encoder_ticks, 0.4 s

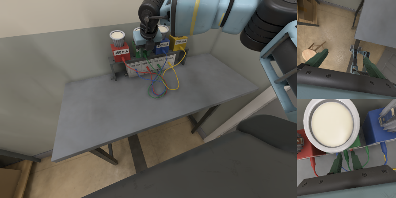R joints 139 28 -107 77 -91 69 -130, 686 -185 995, 43 0 -90, 0 -100 1, 28. L joints 19 120 43 119 -49 99 -134, 350 328 1135, 0 0 -100, 0 -100 0, 110. Torso joints 368. Base. Head -20 51. Camera 199 -26 1263, 59 -22 -78, -35 -94 0
3634,2371,826,2929,1013,2837,566,28,2268,3413,2537,3400,1489,3173,528,110,368,0,0,2048,1818,2629

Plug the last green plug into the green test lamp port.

3665,2390,836,2973,1022,2866,585,28,2269,3413,2537,3401,1489,3174,529,110,368,0,0,2048,1818,2629
